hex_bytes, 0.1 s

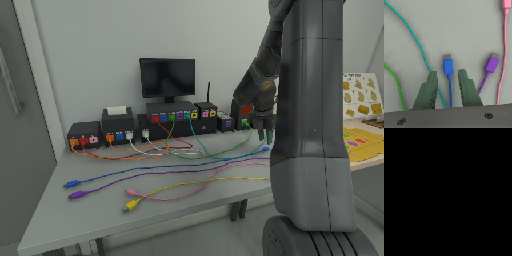R 311 338 715, 29 94 18, 52 0 -85, 28. Base. Camera 1195, 1 39 92, 100 -3 0

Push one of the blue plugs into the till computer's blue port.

80480086C7F97FF80FBDB800800800
